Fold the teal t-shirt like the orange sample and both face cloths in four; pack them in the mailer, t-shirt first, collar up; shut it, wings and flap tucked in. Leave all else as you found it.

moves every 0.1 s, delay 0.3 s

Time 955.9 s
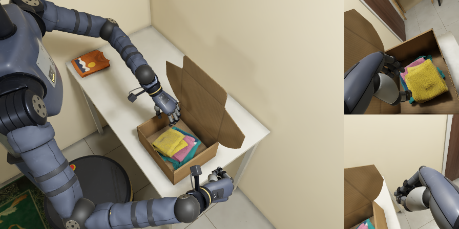C554 R537714346505562579600500493000t513542623i522549625m504551625r487551621l472553609e430703306 L491739416499600500419500559043t515482625i521424625m504424625r488424621l473422609e427687498

R503500503500499500500t501473501i501527502m500521501r500525500l500523500 L489491510496492502500
R503501504i500523499m501514499r501518499l501516500 L489491512495491502500
R504501503i498509497m501512499r500512499l501510499 L489491513495490502500
R504500503t501497499i498505497l501505499 L488490513495490502500
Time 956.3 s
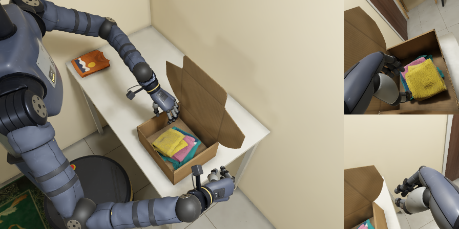C554 R539714346505562579600500493017t513530625i524562628m503562626r487561622l471565610e430703307 L489737418499600497416501554046t515484625i521423625m504422625r488422621l473420609e425688500

R504500504500499499500m500505500r500502500l501503499 L487490514495489502500e490498513
R505501504t501501500 L487490516495489502500
R505501504500499500500 L487490517494488503500
R505501505500499500500 L487491518494487503500
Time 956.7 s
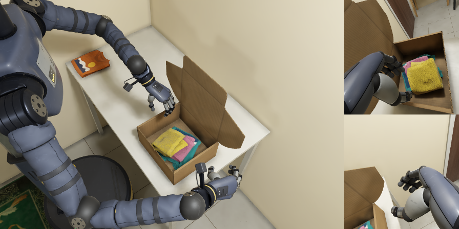C554 R541714348504562579600500494047t514515624i522577626m504577625r487577621l472579609e433703308 L485732423497599488409502540046t515484625i521423625m504422625r488422621l473420609e419689506

R506500505i500499500 L488491519494487503500
R506500505500499500500t501501500i499499500 L488491520493487503500
R506500505 L487492521491487501500
R505500505500499500500 L486493523490487500500
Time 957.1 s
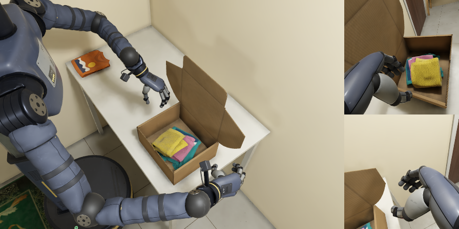C554 R544714350503562579600500496047t514515624i522579625m504577625r488578621l473580609e437702310 L480728431496598479402501522046t515484625i521423625m504422625r488422621l473420609e412689513

R505500506 L486494525490488499500
R506500506500499500500 L487494527489488498500
R506501505 L487495528489488498500
R506501505500499500500 L487495528489488498500e469489517
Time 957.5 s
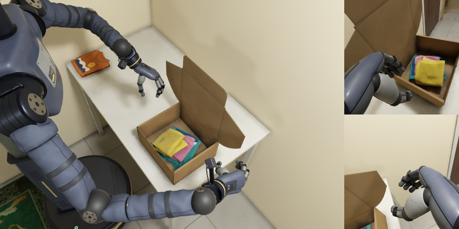C554 R547714353501562579600500498046t515516624i521578625m504577625r488578621l473580609e440701312 L475724440501594465400502502046t515484625i521423625m504422625r488422621l473420609e400690521

R506501506 L488495527488487498500
R506500506500499499500 L490496526488487498500
R506500506500499499500 L491497525489488498500
R506500506500499500500 L492497523489488498500
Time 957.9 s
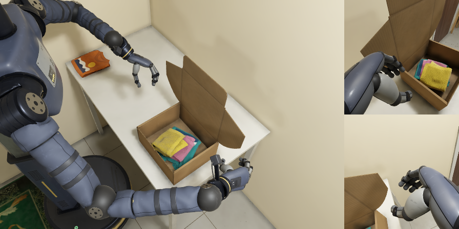C554 R551714356500562579600500500046t515516624i521578625m504577625r488578621l473580609e444700315 L470721452511586451401504483046t515484625i521423625m504422625r488422621l473420609e384687529

R506501505500498500500 L494498520489488498500
R505501505 L496498518489488498500
R505501505500499500500 L498499516490487497500
R505500506500499500500 L500499515492487496500
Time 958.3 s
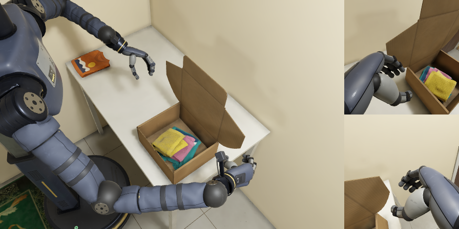C554 R554714359499562579600500502046t515516624i521578625m504577625r488578621l473580609e448698318 L468718463524576440406502465046t515484625i521423625m504422625r488422621l473420609e369682534

R504500506 L504499514493487496500
R504500505500499500500 L507500514494488495500
R504500504 L508500513494488495500e501517490
R504500505 L509500511494489496500e504518489
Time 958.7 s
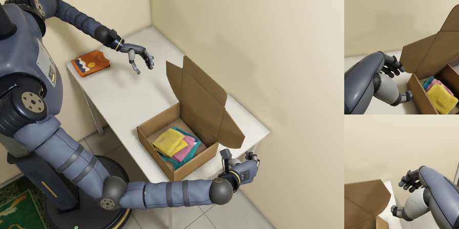C554 R557715361497562579600500504046t515516624i521578625m504577625r488578621l473580609e452697321 L468717469537567436414500450046t515484625i521423625m504422625r488422621l473420609e360682533

R503501505500499500500 L511500509495489496500e506521486
R503500504 L512500508495490496500e508523484
R502500504 L513499507496491496500e511523484
R502500503500499500500 L514500507497491496500e513522484
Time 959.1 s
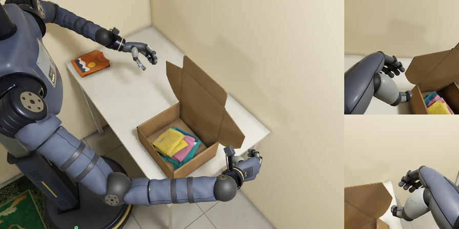C554 R559715363496562579600500505046t515516624i521578625m504577625r488578621l473580609e455695323 L473716475553558438424500435046t515484625i521423625m504422625r488422621l473420609e356688529

R501500503 L514500506497492496500
R500500502 L512500506497494497500
R499500501 L506500503
L501500500500498499500
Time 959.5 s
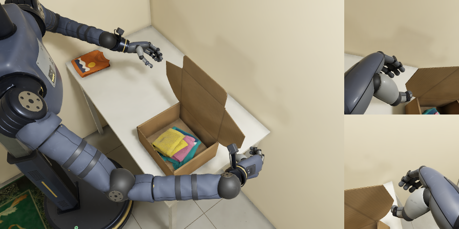C554 R561714366494562578600501507046t515516624i521578625m504577625r488578621l473580609e458693325 L481715479566550443435500424046t515484625i521423625m504422625r488422621l473420609e357697523

L498500499
L497500499500500500500
hold
hold
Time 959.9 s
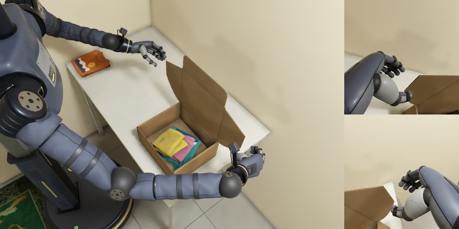C554 R562715366494562578600501507046t515516624i521578625m504577625r488578621l473580609e458692326 L484715481569547445438500421046t515484625i521423625m504422625r488422621l473420609e359701519

hold
R497500505 L503501496
R496500511 L508501492
R496500516 L512501488
R496500518 L513501487
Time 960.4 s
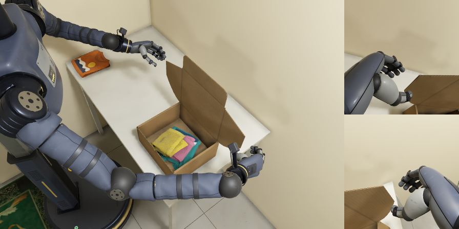C554 R562715366494562578600501507046t515516624i521578625m504577625r488578621l473580609e458693326 L484715481569547445438500421046t515484625i521423625m504422625r488422621l473420609e359701519

R496500519 L514500487
R496500519 L513500487
R496500517 L512501488
R496500513 L509501490
